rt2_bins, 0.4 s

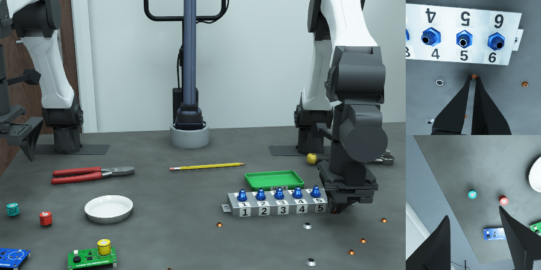R 397 -295 121, -4 -4 -100, 1 100 -4, 75. L 404 270 26, -1 0 -100, 0 100 0, 10. Camera 1143 44 413, -95 -1 -33, -1 100 0

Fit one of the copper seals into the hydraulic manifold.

0 128 128 128 128 128 128 0 118 120 170 126 116 127 229
